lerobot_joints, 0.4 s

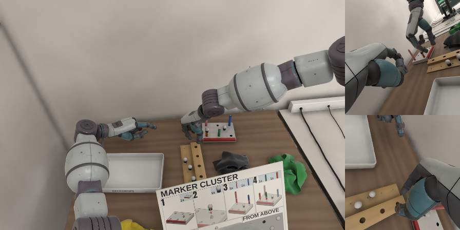R joints 105 22 -121 85 68 -37 47, 757 17 105, -11 -10 -99, 83 53 -15, 14, tips 21 34 153, 23 82 155, 8 54 93. L joints 55 26 -16 54 96 -77 -83, 823 250 120, 16 -47 -87, -27 83 -49, 0, tips 44 -96 117, 40 -136 150, 8 -50 80. Torso joints 530. Base. Camera 28 240 931, 73 -14 -66, -24 -97 -6
{"right_j1.pos": 104.8, "right_j2.pos": 21.6, "right_j3.pos": -121.2, "right_j4.pos": 84.8, "right_j5.pos": 67.6, "right_j6.pos": -36.8, "right_j7.pos": 46.8, "right_grip.pos": 12, "right_thumb_x.pos": 20.8, "right_thumb_y.pos": 34.0, "right_thumb_z.pos": 153.1, "right_index_x.pos": 23.2, "right_index_y.pos": 82.3, "right_index_z.pos": 154.7, "right_middle_x.pos": 8.3, "right_middle_y.pos": 54.3, "right_middle_z.pos": 92.7, "left_j1.pos": 54.7, "left_j2.pos": 26.0, "left_j3.pos": -15.8, "left_j4.pos": 54.4, "left_j5.pos": 95.5, "left_j6.pos": -76.6, "left_j7.pos": -82.9, "left_grip.pos": 0, "left_thumb_x.pos": 44.1, "left_thumb_y.pos": -95.5, "left_thumb_z.pos": 117.1, "left_index_x.pos": 39.8, "left_index_y.pos": -136.4, "left_index_z.pos": 149.5, "left_middle_x.pos": 7.7, "left_middle_y.pos": -50.0, "left_middle_z.pos": 80.1, "t1.pos": 530.3, "forward.pos": 0.0, "left.pos": 0.0, "turn_left.pos": 0.0}

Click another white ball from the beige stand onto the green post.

{"right_j1.pos": 102.7, "right_j2.pos": 18.9, "right_j3.pos": -120.7, "right_j4.pos": 87.0, "right_j5.pos": 61.8, "right_j6.pos": -37.5, "right_j7.pos": 53.0, "right_grip.pos": 12, "right_thumb_x.pos": 21.0, "right_thumb_y.pos": 34.0, "right_thumb_z.pos": 153.2, "right_index_x.pos": 23.0, "right_index_y.pos": 82.9, "right_index_z.pos": 154.6, "right_middle_x.pos": 8.3, "right_middle_y.pos": 54.3, "right_middle_z.pos": 92.5, "left_j1.pos": 54.7, "left_j2.pos": 26.0, "left_j3.pos": -15.8, "left_j4.pos": 54.4, "left_j5.pos": 95.5, "left_j6.pos": -76.6, "left_j7.pos": -83.0, "left_grip.pos": 0, "left_thumb_x.pos": 44.0, "left_thumb_y.pos": -95.4, "left_thumb_z.pos": 117.1, "left_index_x.pos": 39.7, "left_index_y.pos": -136.2, "left_index_z.pos": 149.6, "left_middle_x.pos": 7.7, "left_middle_y.pos": -50.0, "left_middle_z.pos": 80.0, "t1.pos": 530.4, "forward.pos": 0.0, "left.pos": 0.0, "turn_left.pos": 0.0}
